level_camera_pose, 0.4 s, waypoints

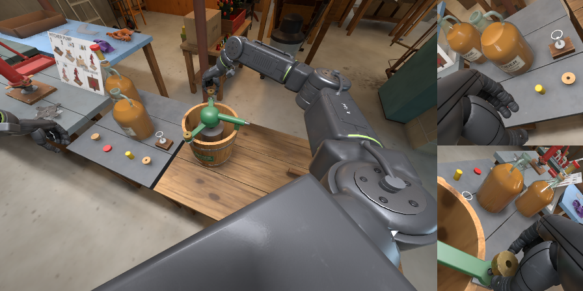R -33 399 550, -1 100 0, -97 0 23, 15, tips 14 19 104, 13 57 106, 5 37 53, -9 36 47, -18 35 43. L -491 378 253, 3 97 -23, 1 -23 -97, 23, tips 13 -21 105, 18 -56 106, 4 -57 106, -11 -57 103, -23 -59 92. Base. Camera 691, 0 83 56, 100 0 0
R492600387499600500403500523015t500500500i500500500m500500500r500500500l500500500 L377594313503597477501477403023t500500500i500500500m500500500r500500500l500500500 B500500500

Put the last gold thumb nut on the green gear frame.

R492601387499600500403500523000t501513497i502487496r500499500 Lm499500500r500499500
